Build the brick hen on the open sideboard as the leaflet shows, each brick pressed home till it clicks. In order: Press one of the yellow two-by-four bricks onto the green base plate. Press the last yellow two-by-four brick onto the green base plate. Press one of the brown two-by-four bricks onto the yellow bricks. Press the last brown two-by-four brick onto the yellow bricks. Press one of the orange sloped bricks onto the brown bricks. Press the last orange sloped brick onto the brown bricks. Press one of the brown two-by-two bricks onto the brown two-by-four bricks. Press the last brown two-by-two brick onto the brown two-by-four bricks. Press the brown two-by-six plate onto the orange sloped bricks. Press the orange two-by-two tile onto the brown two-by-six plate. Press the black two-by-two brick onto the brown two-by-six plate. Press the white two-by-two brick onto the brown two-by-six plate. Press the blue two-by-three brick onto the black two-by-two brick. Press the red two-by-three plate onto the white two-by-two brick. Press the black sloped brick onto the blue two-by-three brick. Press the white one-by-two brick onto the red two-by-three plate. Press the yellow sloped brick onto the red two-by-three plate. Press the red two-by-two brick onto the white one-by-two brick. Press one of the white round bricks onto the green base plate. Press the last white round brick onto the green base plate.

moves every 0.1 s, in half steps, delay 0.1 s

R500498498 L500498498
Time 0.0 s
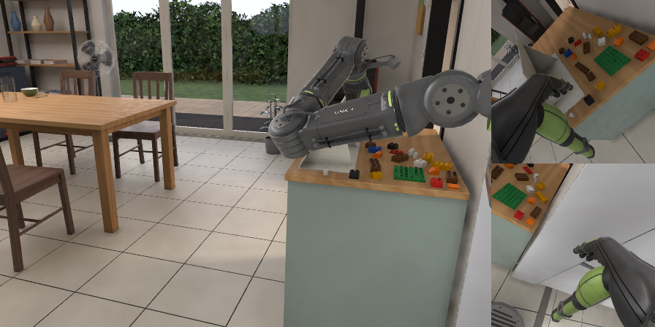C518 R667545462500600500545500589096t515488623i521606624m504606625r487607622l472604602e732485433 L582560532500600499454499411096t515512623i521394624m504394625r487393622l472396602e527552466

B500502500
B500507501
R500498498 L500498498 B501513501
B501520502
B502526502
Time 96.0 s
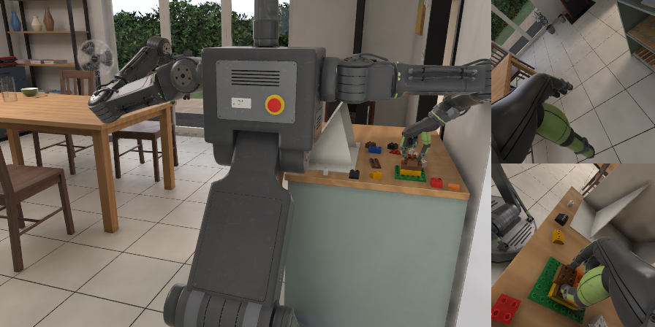C518 R635597563499600500405499532015t516526624i521566626m507545562r490543556l478542551e645527489 L437560633500600499468499405096t515512623i521394624m504394625r487393622l472396602e392553559

R498514496i498471488
R500514494
R501516499t506529490i505472489
R503518500
Rt504529490
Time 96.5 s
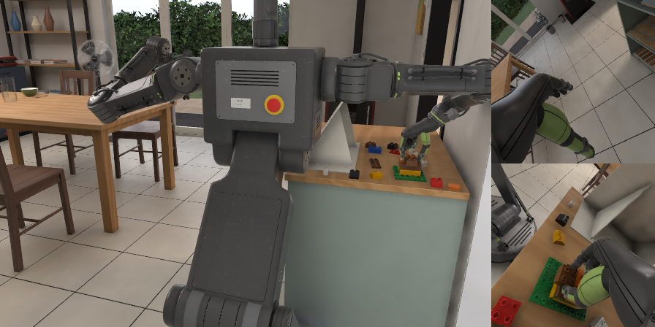C518 R635597563499600501405499532015t515526624i518565625m507545562r490543556l478542551e645527489 L436560632500600499468499405096t515512623i521394624m504394625r487393622l472396602e392553559

R500518494
R499518492
hold
hold
hold
R503500497t501515496i497483494
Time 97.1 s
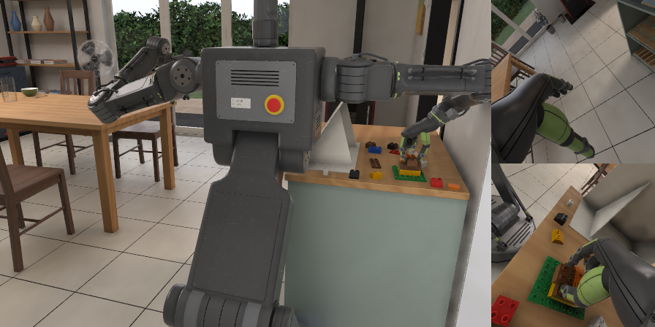C518 R635597563499600501405499532014t516526624i523565626m507545562r490543556l478542551e645527489 L436560632500600499468499405096t515512623i521394624m504394625r487393622l472396602e392553559

R502500494t501500500i500499500
Rt500498500i500502500
Rt501496500i502504500
R500500497t501490500i500510500m500499503r500499502l500499501
R499494499t500489500i497513500m500499507r500497503l500500503
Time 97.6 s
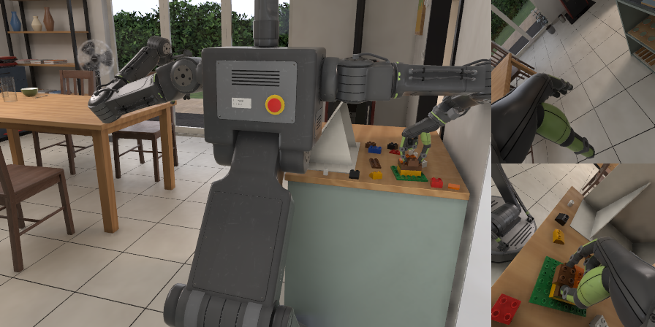C518 R635597563499600500405499532018t516523624i523568626m507545562r490543556l478542551e645527489 L437560633500600499468499405096t515512623i521394624m504394625r487393622l472396602e392553559

R500480500t500493500i496508500m500499509r500498506l500499504
R500470503t499498500i494503499m500499507r500499504l501497504
R506472524503504500500m500500505r500500503l501498505
R511480547504506498500i496500500r500500502
R517492574507510495500r500500502
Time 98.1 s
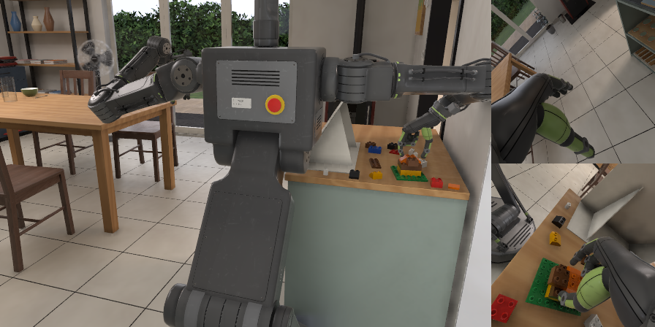C518 R636593565499600501406499533031t515514624i517578625m507543572r490540561l478539556e645527490 L437560632500600499468499405096t515512623i521394624m504394625r487393622l472396602e392553559

R521500594510514495500r500500502l500500502
R524504602510514495500r500500502e496498580
R524504602511514494500m499500501r500500502e492496581
R522504602512516492500r500500502e491502580
R517504601512516492500e485506577
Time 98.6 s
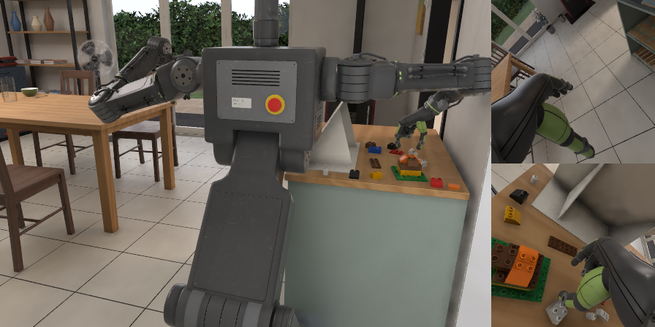C518 R642593590503600508410500543032t515514624i515579626m507544574r490540565l478539559e645526509 L437560633500600499468499405096t515512623i521394624m504394625r487393622l472396602e392553559

R505504600511514494500e479506578
R490504601511514494500
R473504599511514491500
R462504597511516491500
R456504595511516491500
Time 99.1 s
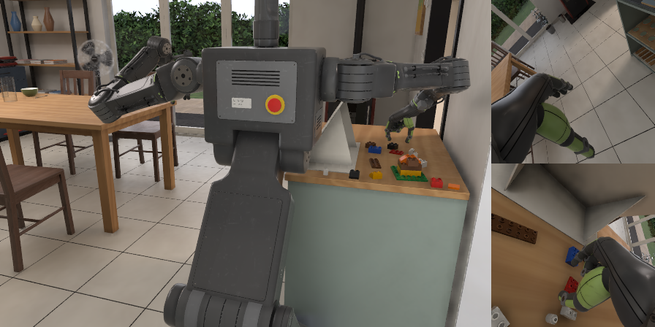C518 R641594618511598516417500555032t515514624i515579626m506544574r490540566l478539560e639528530 L437560633500600499468499405096t515512623i521394624m504394625r487393622l472396602e392553559

R456504595509514492500e459504568
R456502592509514492500e453500571
R458504586509514492500
R468512566509512492500
R479518545505508494500
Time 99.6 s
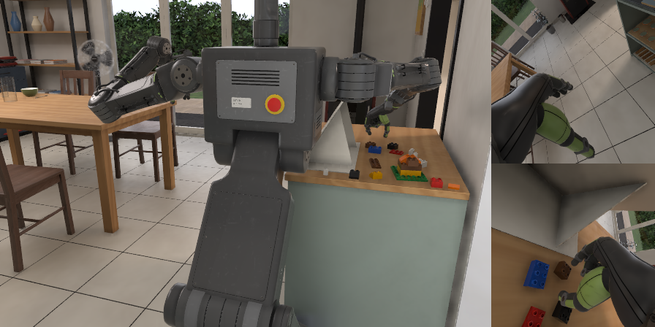C518 R630596644520596522425501566032t515514624i515579626m506544574r490540566l478539560e627530548 L437560633500600499468499405096t515512623i521394624m504394625r487393622l472396602e392553559

R490512520504504496500
hold
R503498497
hold
R500498497
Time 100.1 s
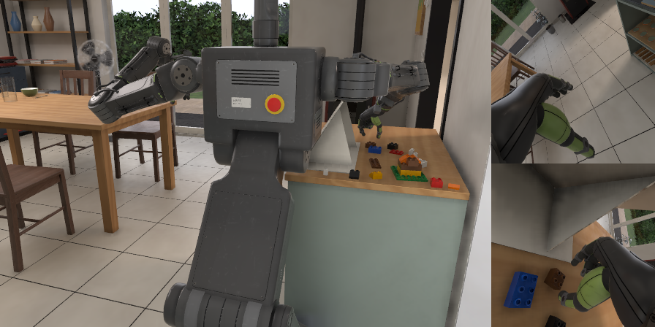C518 R627599650524594524428501569032t515514624i515579626m506544574r490540566l478539560e623532553 L437560633500600499468499405096t515512623i521394624m504394625r487393622l472396602e392553559

R500502497
R500520497
R501538496501498501500
R501542496
R501532496
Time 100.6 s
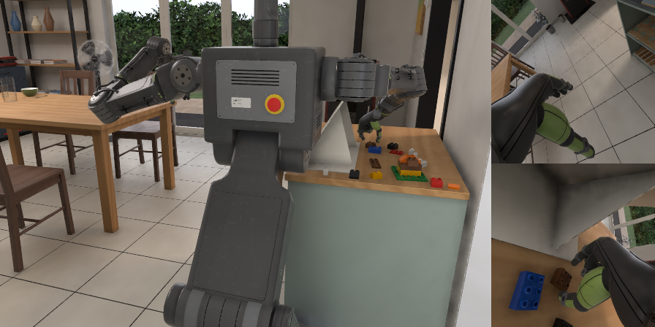C518 R627604650523594524427500568032t515514624i515579626m506544574r490540566l478539560e622535554 L437561633500600499468499405096t515512623i521394624m504394625r487393622l472396602e392553559

R500518497
hold
hold
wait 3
R503496497
hold
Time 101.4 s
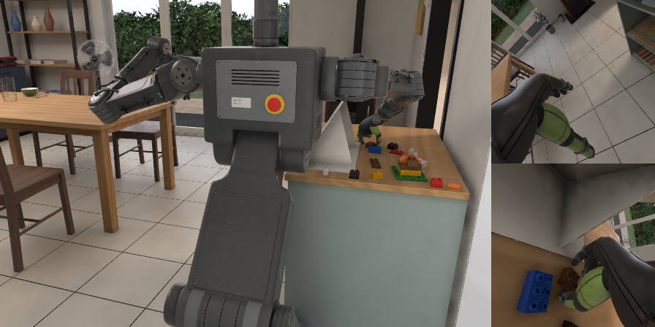C518 R626608650523594524427500568032t515514624i515579626m506544574r490540566l478539560e621539554 L437561633500600499468499405096t515512623i521394624m504394625r487393622l472396602e392553559

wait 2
Rt500512501i500488500
hold
Rt500512500i500487500
Rt500507499
Rt500504499i500495499
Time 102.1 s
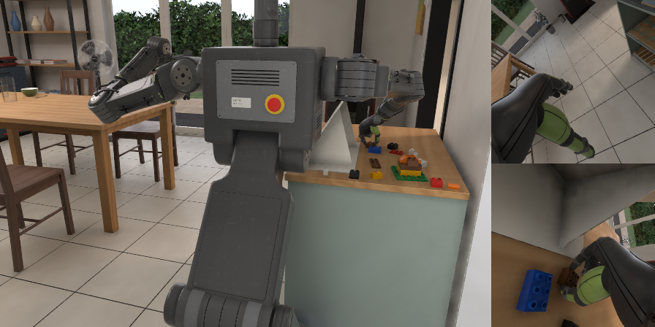C518 R627608650523594525427500568017t515524625i515569626m506543574r490540566l478539560e621539554 L437561633500600499468499405096t515512623i521394624m504394625r487393622l472396602e392553559

Rt501512497i502487496m500500498r500500498l501500498
Rt502519494i503480493m501500497r500500497
Rt502522493i503478492l501501497
Rt502523493m500500497r500500497
Rm500500497r500500497l501500497
